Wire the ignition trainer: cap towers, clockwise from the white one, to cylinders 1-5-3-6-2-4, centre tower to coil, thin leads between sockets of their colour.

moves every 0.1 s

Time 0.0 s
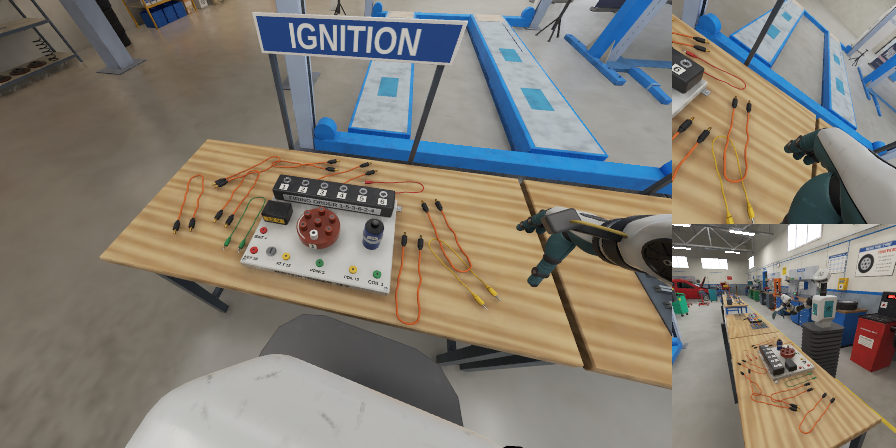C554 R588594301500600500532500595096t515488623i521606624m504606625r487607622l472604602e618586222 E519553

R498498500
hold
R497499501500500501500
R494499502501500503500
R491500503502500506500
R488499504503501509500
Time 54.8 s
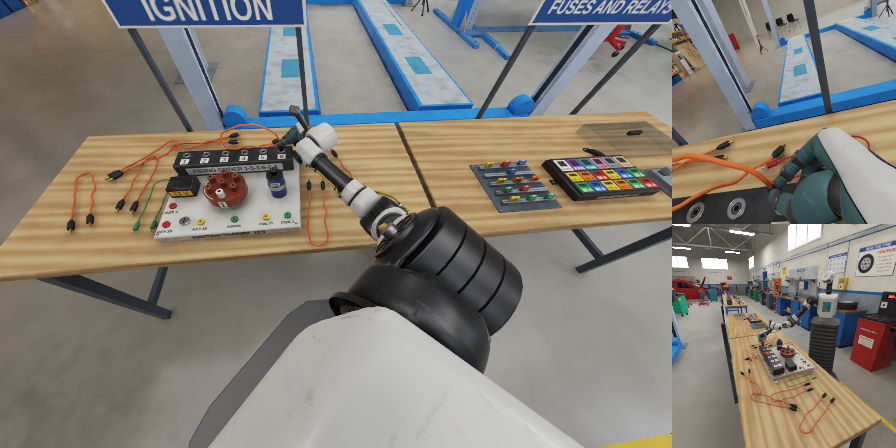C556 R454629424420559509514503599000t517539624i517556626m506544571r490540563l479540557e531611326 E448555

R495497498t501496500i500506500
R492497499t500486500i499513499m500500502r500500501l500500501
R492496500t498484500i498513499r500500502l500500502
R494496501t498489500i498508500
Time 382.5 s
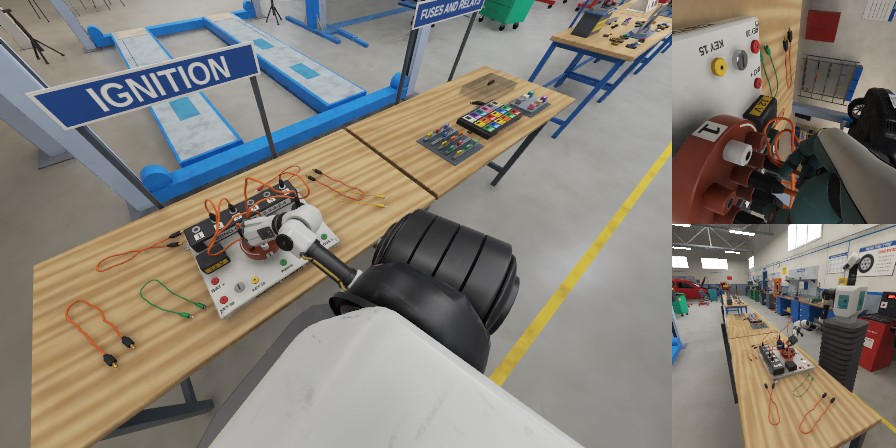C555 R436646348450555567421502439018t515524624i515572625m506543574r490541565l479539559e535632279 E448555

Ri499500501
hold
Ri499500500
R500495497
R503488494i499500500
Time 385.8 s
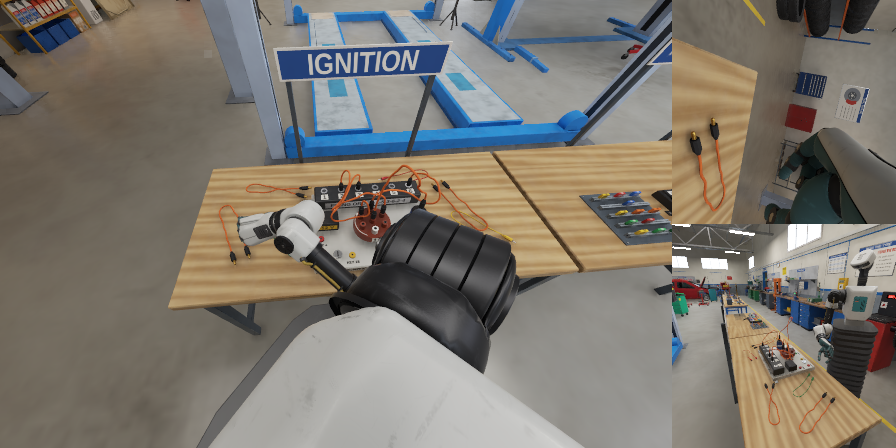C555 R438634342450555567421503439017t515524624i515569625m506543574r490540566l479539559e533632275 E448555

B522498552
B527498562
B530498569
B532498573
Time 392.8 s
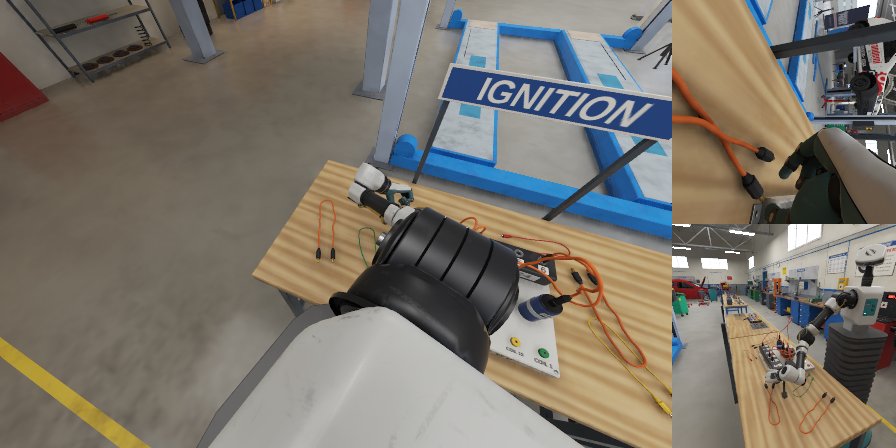C555 R564671386541576450578500563017t515524624i515569625m506543574r490540566l479539559e551610320 E448555

R500504498
R499511498
R499514497
R500513498501499501500
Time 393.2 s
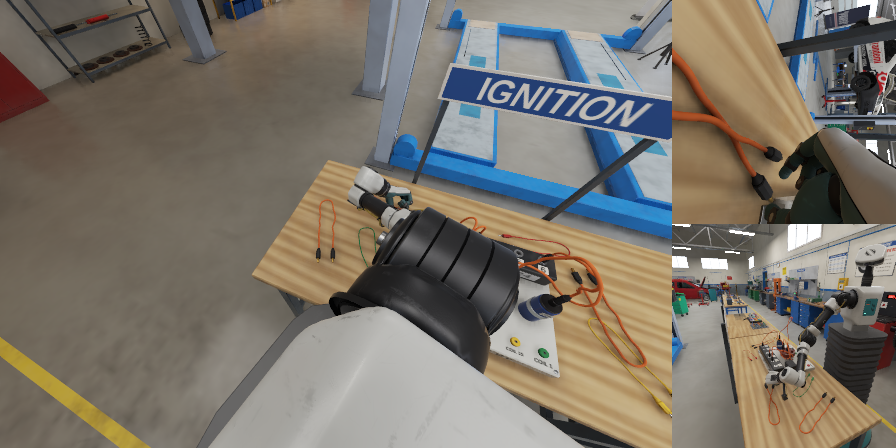C555 R564675385541576450578500563017t515524624i515569625m506543574r490540566l479539559e548612320 E448555

R500511497
R501508497
R500505498
R500503499
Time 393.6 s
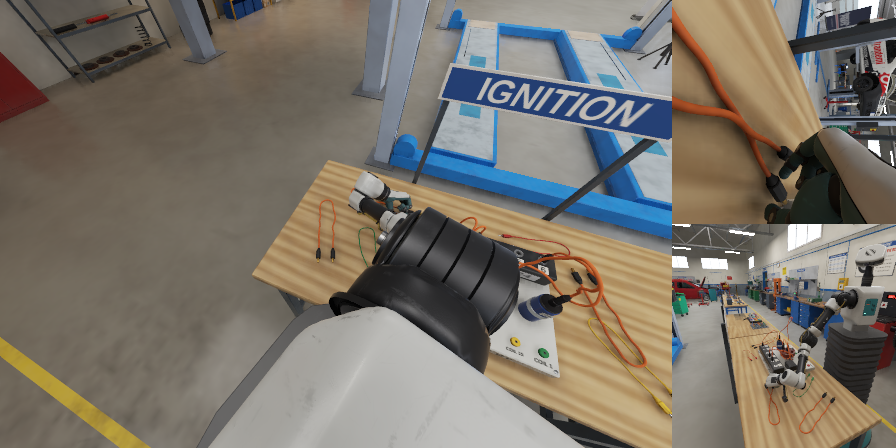C555 R564680385540577451577500563017t515524624i515569625m506543574r490540566l479539559e546614319 E448555

R499501499
hold
R499498499
hold
Rt500504500i500497500
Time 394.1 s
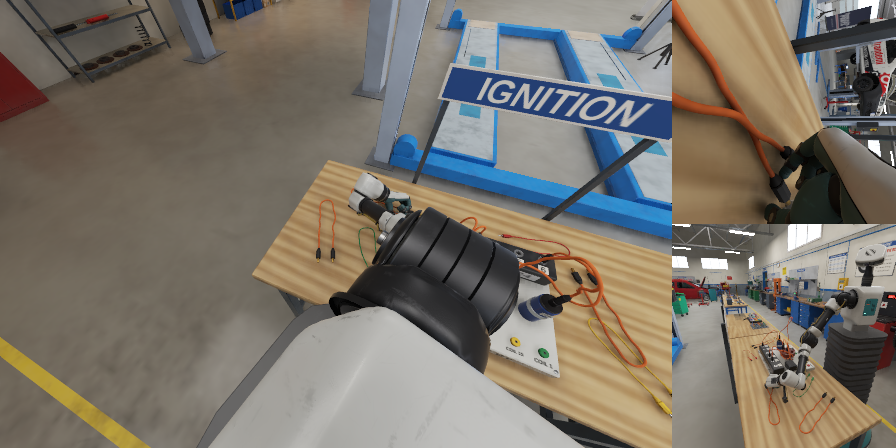C555 R564681385540577451577500563017t515524624i515569625m506543574r490540566l479539559e546614319 E448555

hold
R500498498t500504500
Rt500504500i500497500
Rt500504500i500497500
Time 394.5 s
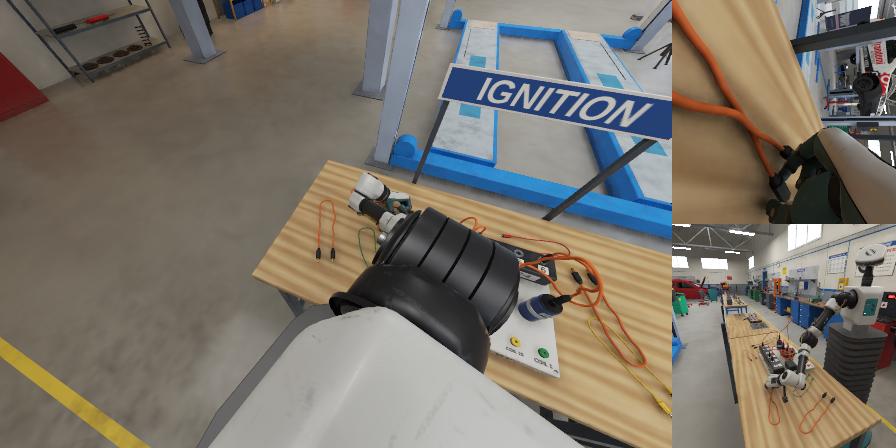C555 R564681385540577451577500563010t515530624i516566625m506543574r490540566l479539559e546614319 E448555

R499498499
Rt500504500i500497500
Rt500504500i500497500
Rt500504500i500496500
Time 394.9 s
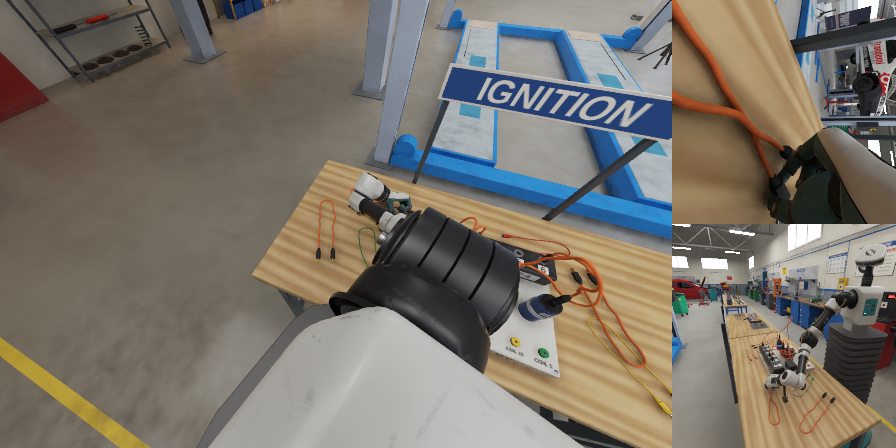C555 R564681385540577451577500563005t515534624i516564625m506543574r490540566l479539559e546614319 E448555

Rt500504500i500501500
Rt500505498i500495498
Rt501514495i502485495m500500497r500500498l500501498
Rt503522490i504475490r500500497l501500497
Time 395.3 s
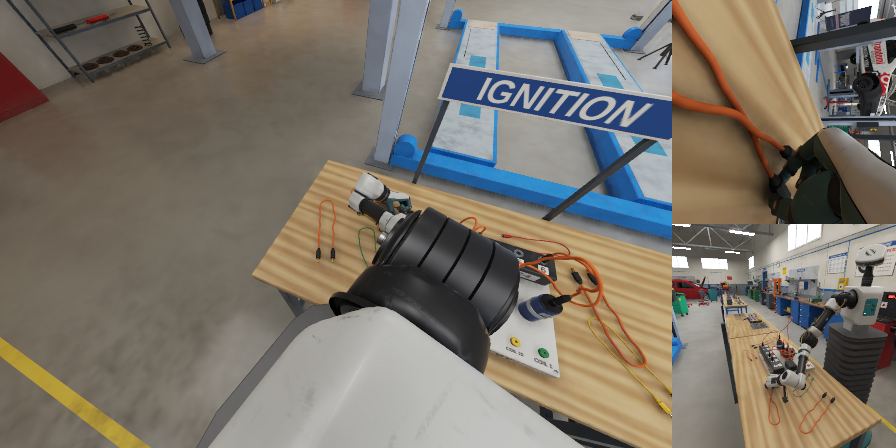C555 R564681385540577451577500563002t515536624i515562625m506543573r490540565l479539558e546614319 E448555

Rt503524490i505475490m500500497
Rm500500497r500500497l501501497
Rm500500497r500500497l501500497
Rm500500497
Rm500500497r500501497l500500498
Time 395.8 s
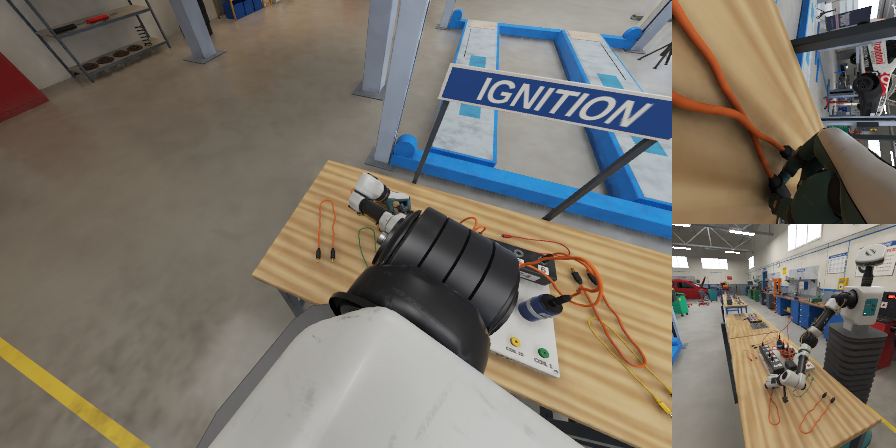C555 R564681385540577451577500563002t515536624i516561625m507544568r490540560l479539554e546614319 E448555

hold
Rm500500497r500501497l500501498
hold
Rm500500497r500501498
Rm500501498l500501499
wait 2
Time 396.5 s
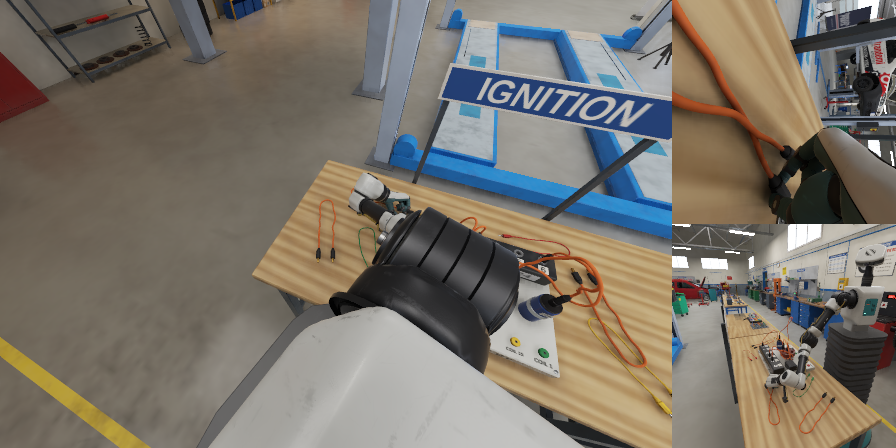C555 R564681385540577451577500563002t515536624i516561625m507544563r490542557l478541551e546614319 E448555

R499492499t503525489i504475489m500501499r500501499l500501499
R499485499
R500480499500499500500
R499477499499496502500
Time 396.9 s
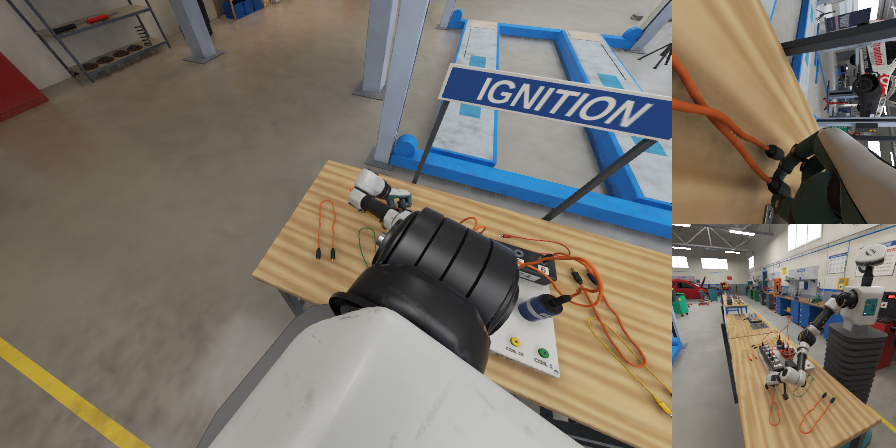C555 R564675385541577451577500564001t512538623i521561625m507545563r490543556l478542551e550612319 E448555

R494472500497490505500
R486468502494484507500t508523490i499474488
R475463504490482511500
R466460506487483515500t510523490
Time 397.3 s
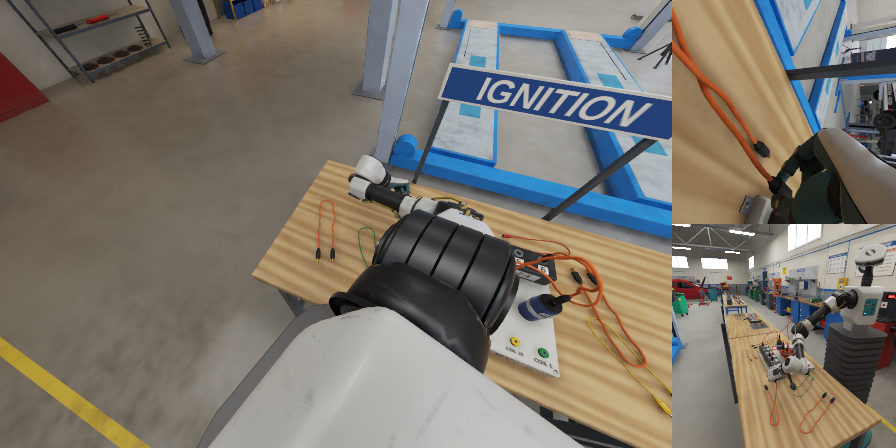C555 R556662386541578452559517579002t514536623i516561625m507545563r490543556l478542550e563603321 E448555

R461457507485485516500t509525489i503475489
R460457508484488517500
R460457509485492519500t502525489
R461457509485495522500
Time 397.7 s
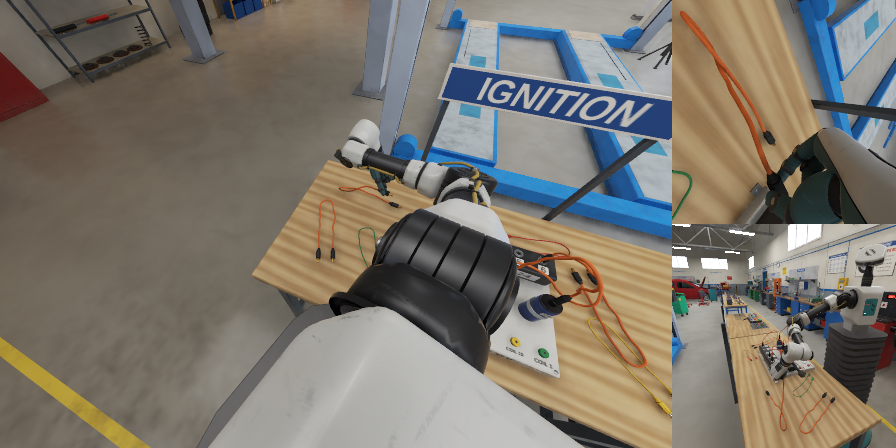C555 R540644389530575441537547580002t520536624i518562625m507545563r490543556l478542550e566588331 E448555

R463457509485498525500
R465459509485500527500
R468463508486502528500
R471467507487502527500
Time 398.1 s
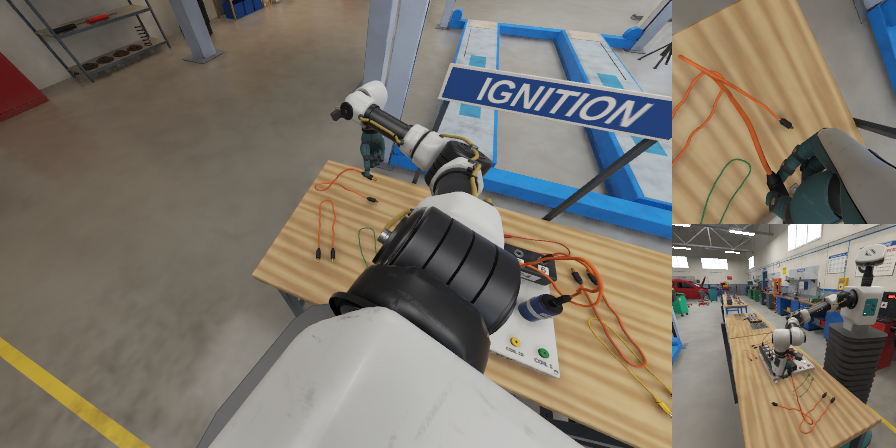C555 R525628392503567426513573567002t519536624i518562625m507545563r490543556l478542550e561579339 E448555

R478474504490501522500
R484481502494500517500
R492489500497499510500
hold
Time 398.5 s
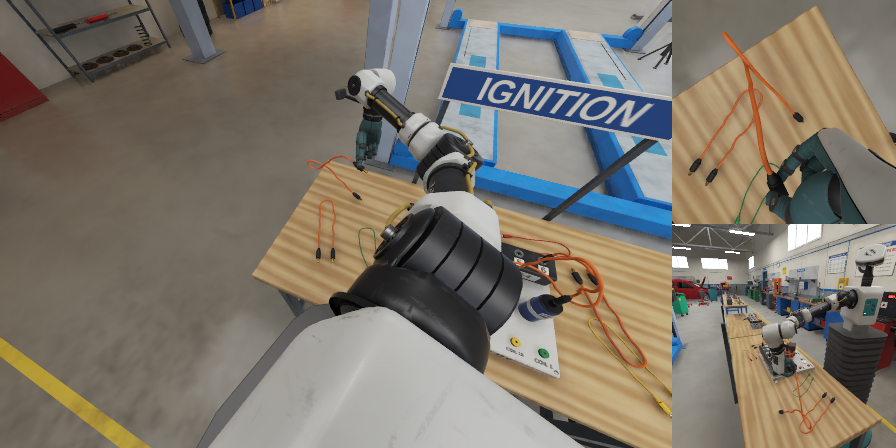C555 R518621393490559420496580560002t519536624i518562625m507545563r490543556l478542550e556577341 E448555

Rt500525489
hold
hold
hold
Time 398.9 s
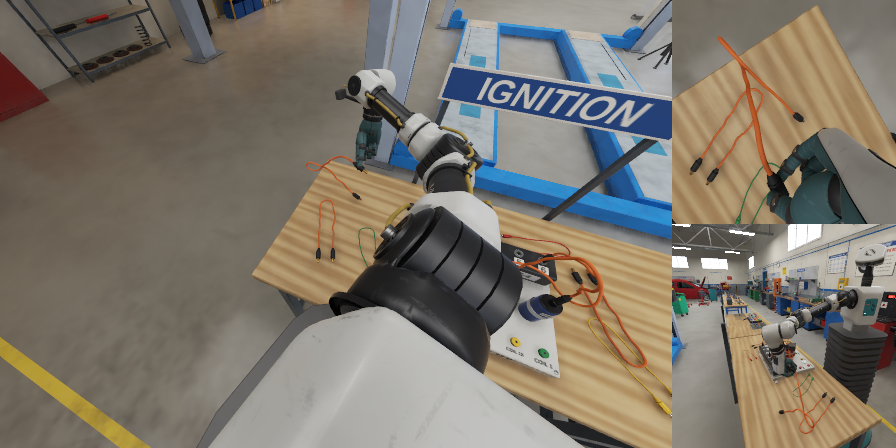C555 R518622393490559420496580560002t518536624i518562625m507545563r490543556l478542550e556578341 E448555

hold
R500499497
hold
hold
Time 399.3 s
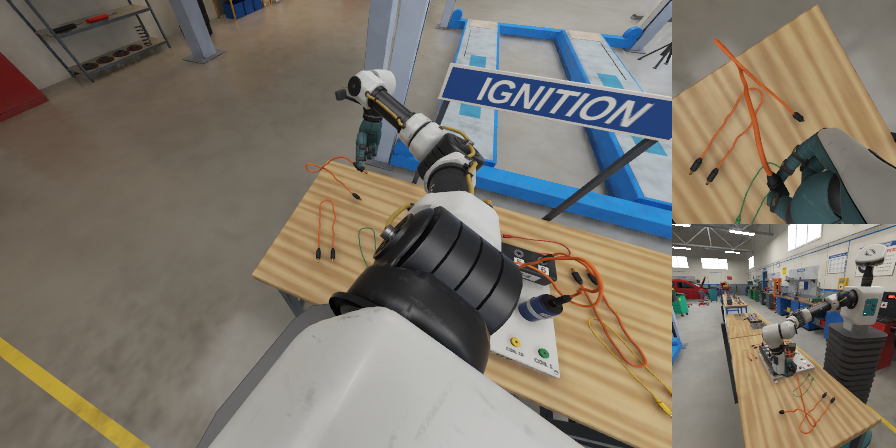C555 R518622393490559420496580560002t518536624i518562625m507545563r490543556l478542550e557577341 E448555

hold
B499500500
B496499500
B491498500
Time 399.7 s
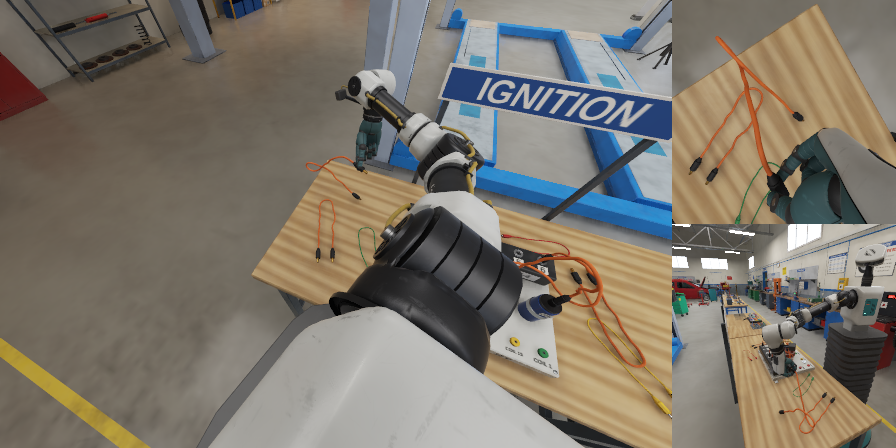C555 R519622393490559420497580560002t518536624i518562625m507545563r490543556l478542550e557577341 E448555

B486496500
B481495500
B476493500
B472492500
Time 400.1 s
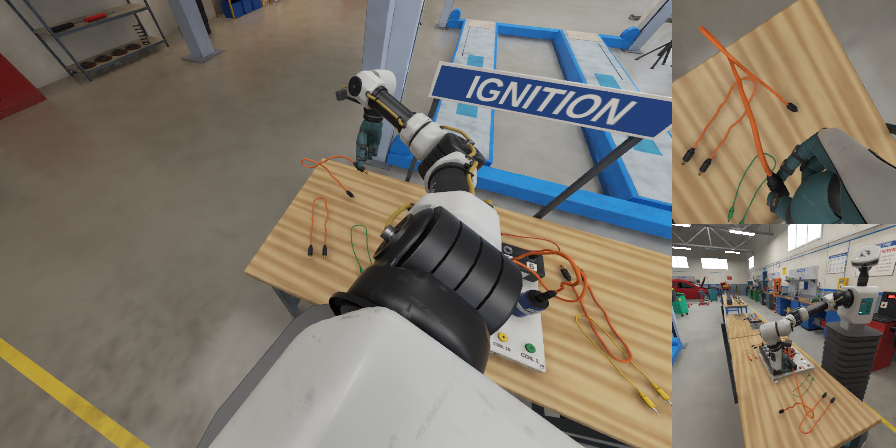C555 R519622393490559420496580560002t518536624i519562625m507545563r490543556l478542550e558577341 E448555

B467491499
B463491499
B459489500
B456488500
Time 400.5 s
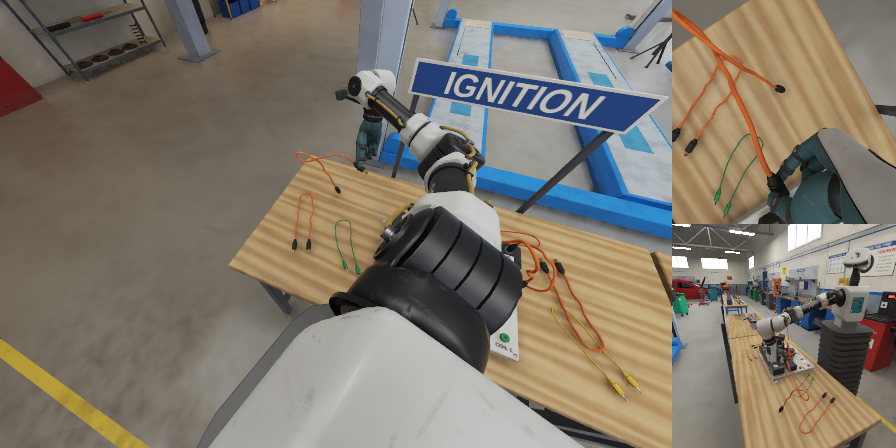C555 R519622393490559420496580560002t517536624i519562625m507545563r490543556l478542550e555577342 E448555

B453487499
B450487499
B447486500
B445486500
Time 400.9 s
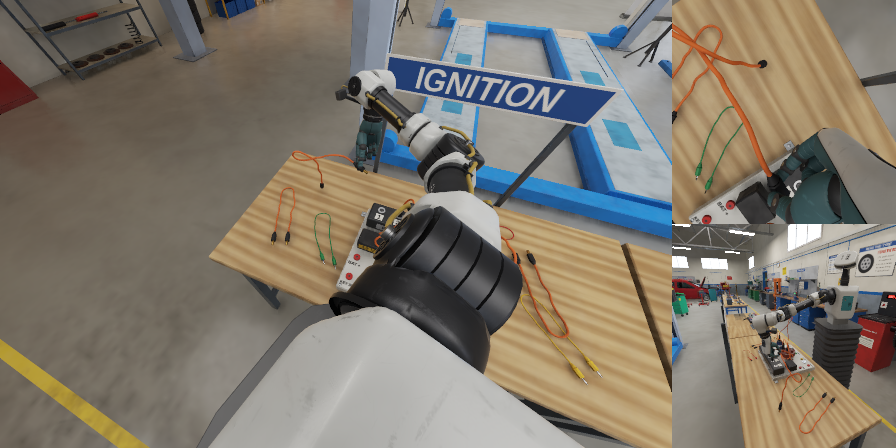C555 R519622393490559420496580560002t517536624i519562625m507545563r490543556l478542550e557577341 E448555

Rt504524489i502474488 B444485499
B444485499
B443484500
Rt502524489i505475489 B443485500
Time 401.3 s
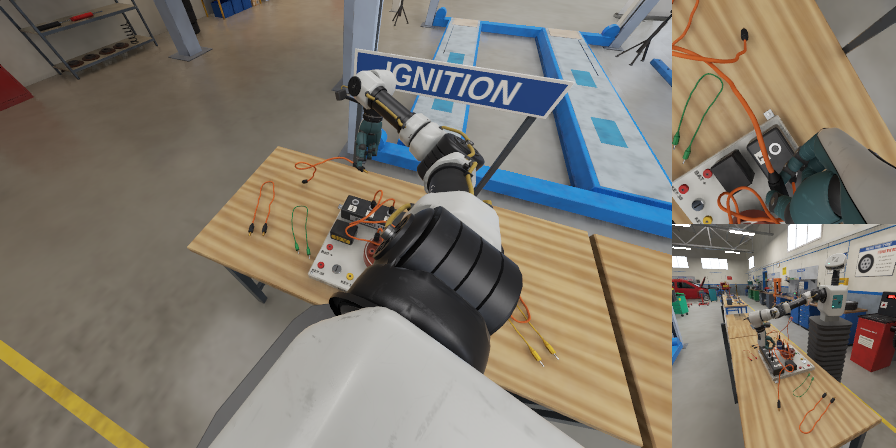C555 R518622393490559420496580560002t520536624i515561625m507545563r490543556l478542550e554577343 E448555

B444485499
Rt499524490 B445485499
B445485499
B447486500
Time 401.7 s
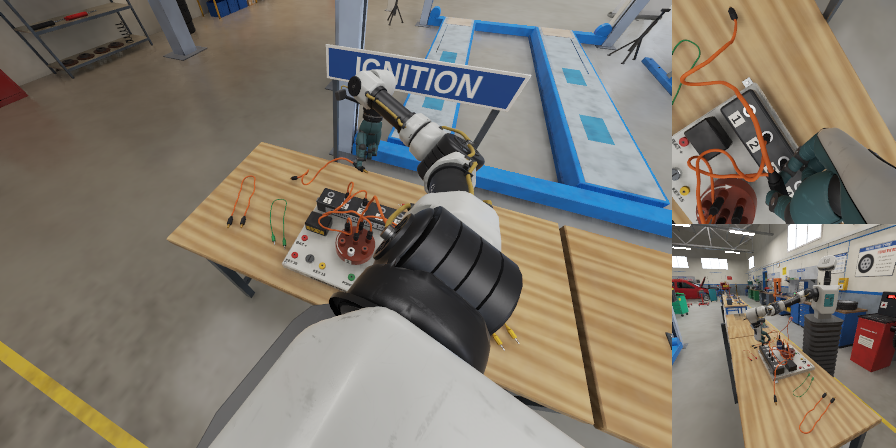C555 R518622393490559420496580560002t519536624i515561625m507545563r490543556l478542550e554577342 E448555

B450487500
B453487500
B456488499
Rt498524490 B459489499
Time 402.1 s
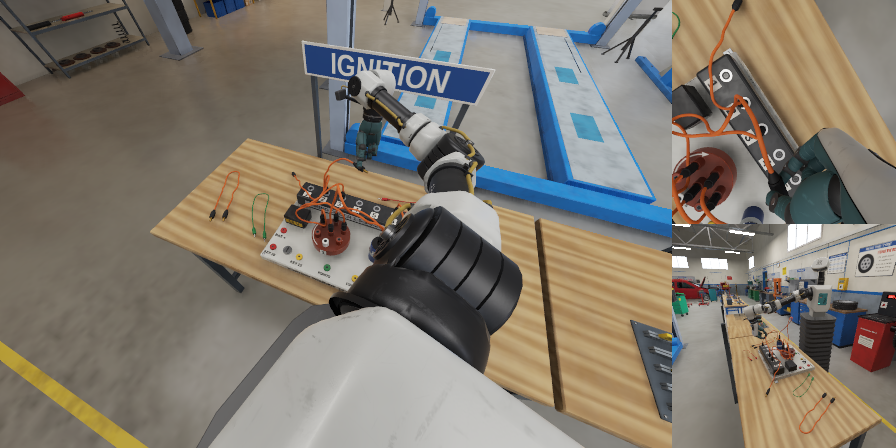C555 R518622393490560420496580560002t519536624i515561625m507545563r490543556l478542550e556577342 E448555

B463491500
B467491500
B472492500
B477494500
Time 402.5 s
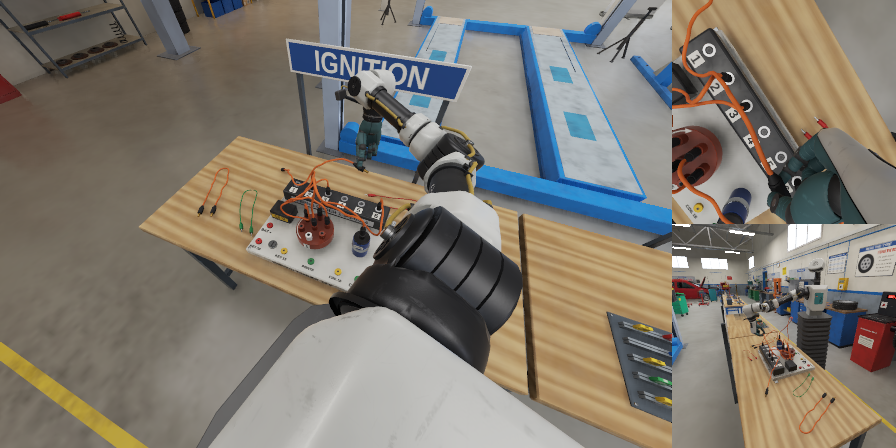C555 R518622393490560420496580560002t517536624i515561625m507545563r490543556l478542550e555577342 E448555

B481495500
B485496500
B491498500
hold
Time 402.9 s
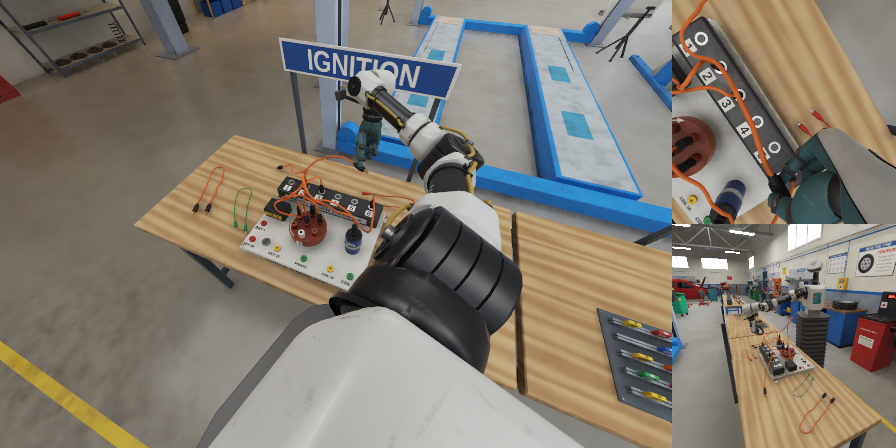C555 R518622393490559420496580560003t516536624i515561625m507545563r490543556l478542550e556577342 E448555

hold
hold
hold
hold
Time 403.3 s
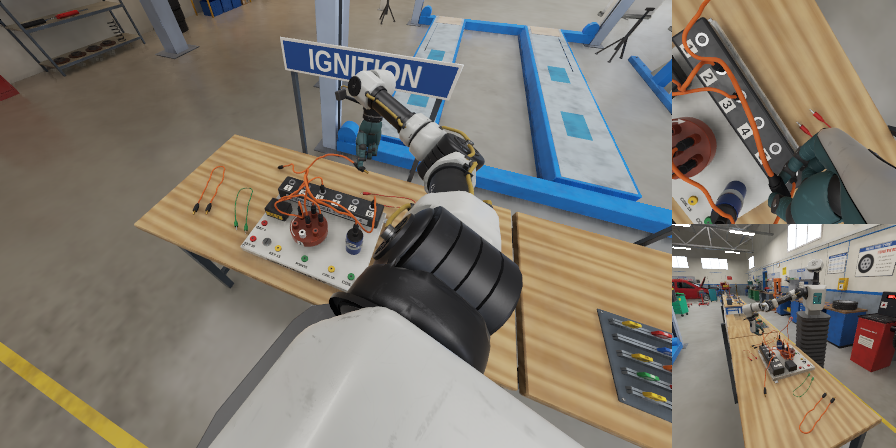C555 R519622393490559420496580560003t516536624i515561625m507545563r490543556l478542550e557577341 E448555

hold
hold
hold
hold
hold
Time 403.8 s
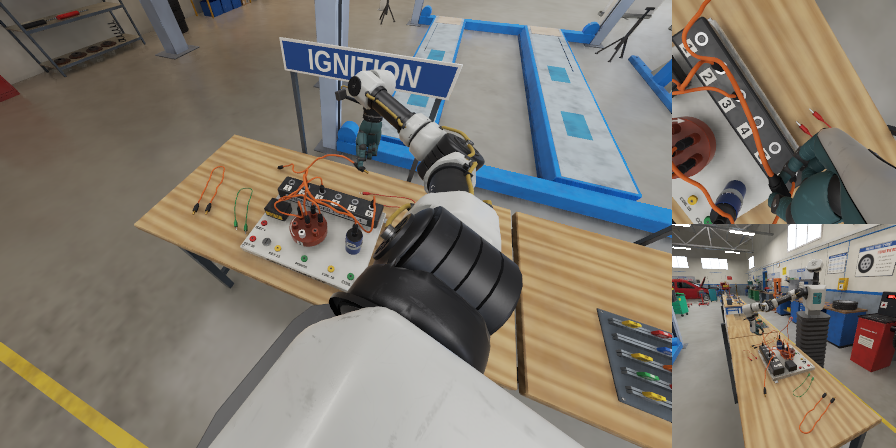C555 R518622393490559420496580560003t516536624i515561625m507545563r490543556l478542550e557577341 E448555

R499498498500499501500
R496494499502496505500t500524489i505474488
R492490500504492510500
R488489501505489517500
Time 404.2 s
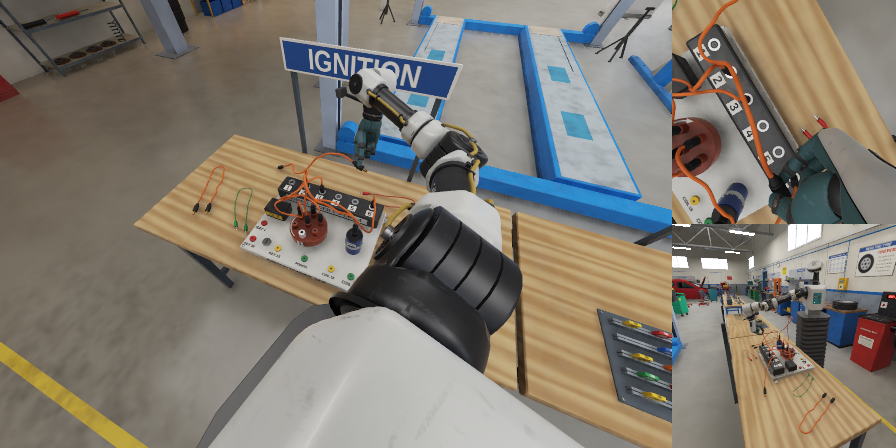C555 R517620393490561421487578561002t515536624i516561625m507545563r490543556l478542550e558576341 E448555

R483491503505487523500
R479496504505489526500
R478504504505492529500
R482515503506496531500
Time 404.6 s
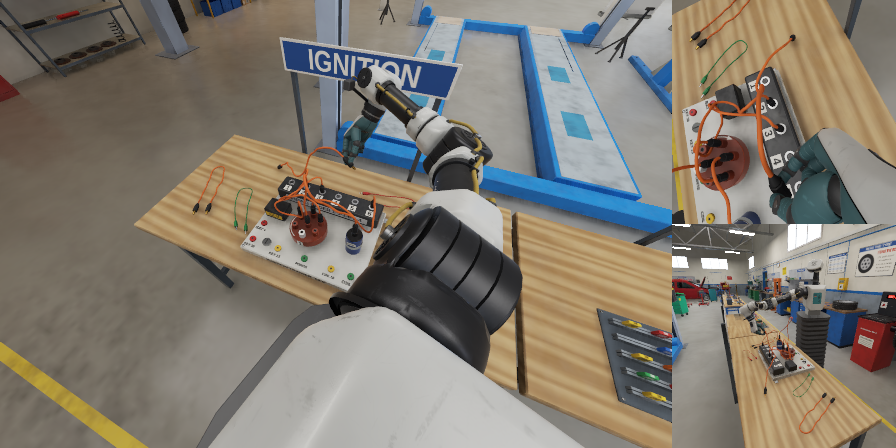C555 R508619395480561423450561561002t514536623i516561625m507545563r490543556l478542550e559574341 E448555

R487526502508499531500
R492535500511502530500
R495539499514505527500
R498538498515508522500
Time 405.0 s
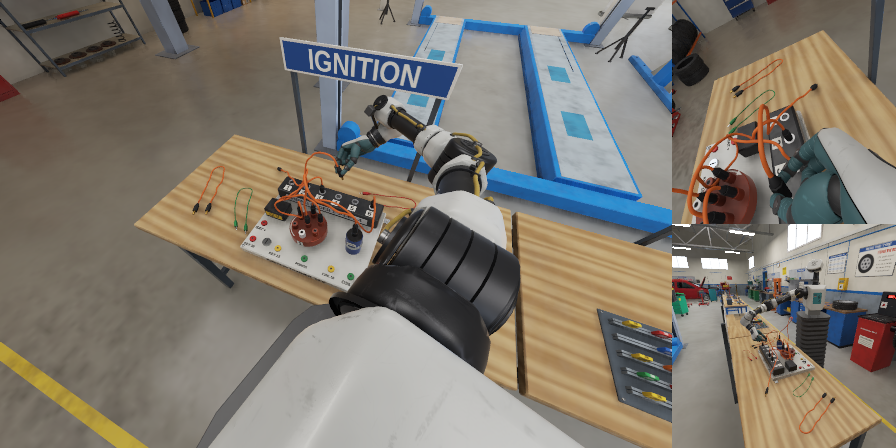C555 R503633397454557432432525568002t514536623i516561625m507545563r490543556l478542550e562578338 E448555

R500534497514510517500
R501528497511509511500
R501523497508506506500
R500517498504503502500t504524490i505474489
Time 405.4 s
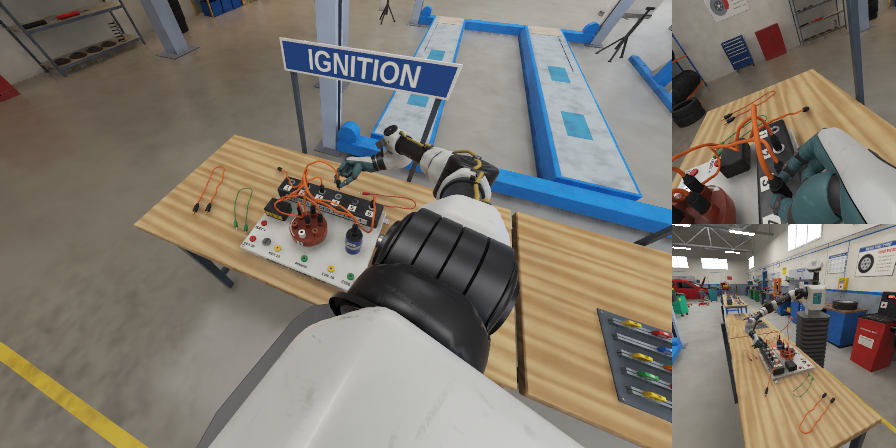C555 R502646397436557448438501578002t513536623i516561625m507545563r490543556l478542550e564584334 E448555

R499513498
R498506498
hold
hold
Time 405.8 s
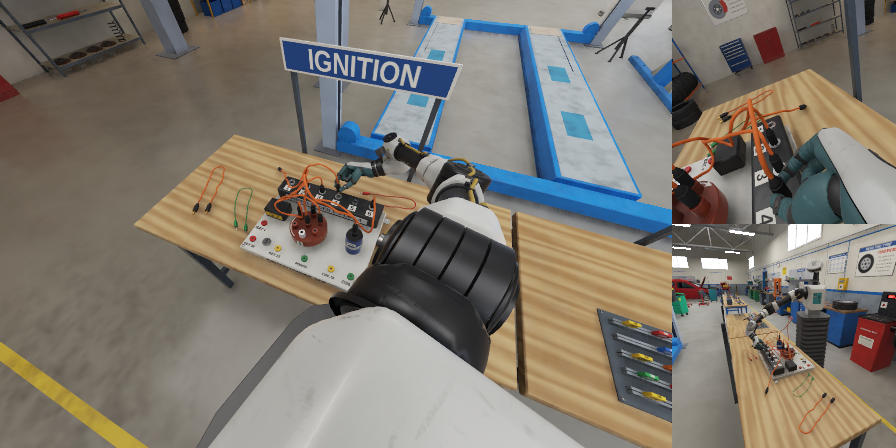C555 R502651397435557449438500579002t514536623i515561625m507545562r490543556l478542550e563587333 E448555

hold
hold
hold
R499497499
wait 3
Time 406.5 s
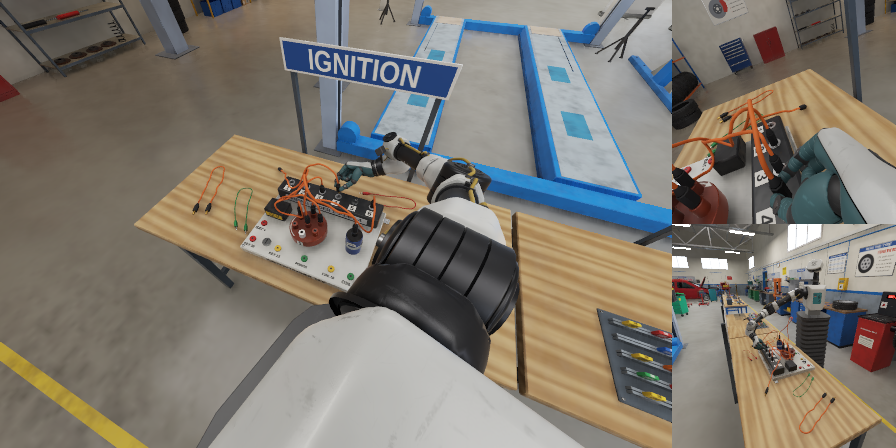C555 R502650397436557449438500579002t514536623i515561625m507545562r490543556l478542550e563587333 E448555

R498502495
R497505493
R497506494
R498504497
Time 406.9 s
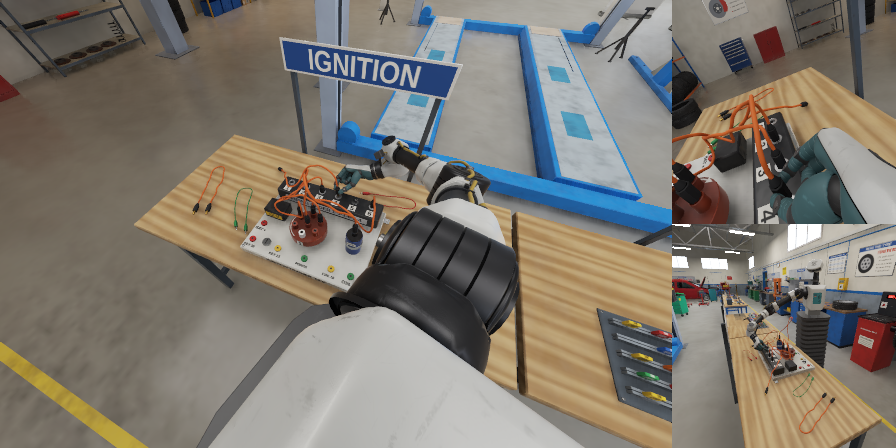C555 R501653396436557449438500579002t514536623i515561625m507545562r490543556l478542550e563588333 E448555

R499503498
R499501499t505524490
R499501498
R500501498
